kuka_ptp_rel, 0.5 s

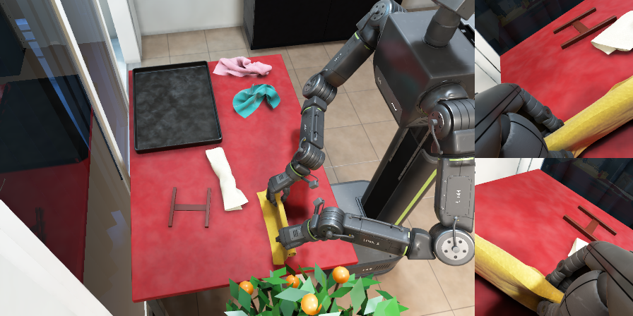R joints 34 0 -72 83 0 -73 79, 461 141 42, 0 21 -98, 100 0 0, 3, tips 13 30 103, 20 45 105, 5 45 104, -8 36 47, -18 35 42. L joints 1 50 -24 108 35 -48 37, 464 271 42, 0 -21 -98, -100 0 0, 9, tips 13 -22 104, 21 -43 106, 6 -44 105, -8 -36 47, -18 -35 43. Torso joints 760. Base. Camera 705 749 1161, -10 -58 -81, -99 16 1

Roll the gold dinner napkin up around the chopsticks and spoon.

R: GRIP(0.0)
R: SET_middle({middle_x -0.7, middle_y -1.0, middle_z 0.3})
L: GRIP(0.0)
